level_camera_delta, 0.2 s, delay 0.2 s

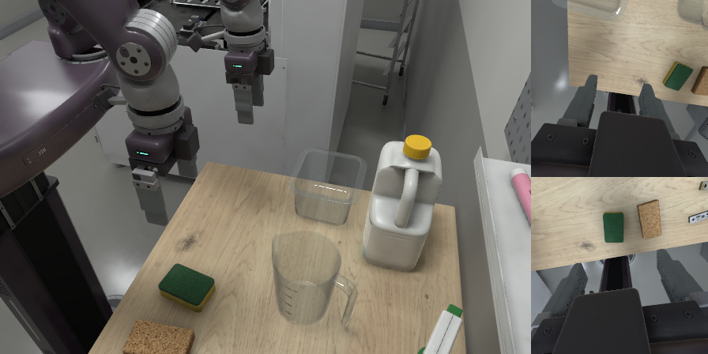R -138 419 445, 0 100 0, -28 0 -96, 94. L -29 423 680, 5 100 -3, -27 -1 -96, 57. Camera 722, 0 66 75, 100 0 0

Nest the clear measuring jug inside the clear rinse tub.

R499500500500500500500 L549537415494500494491
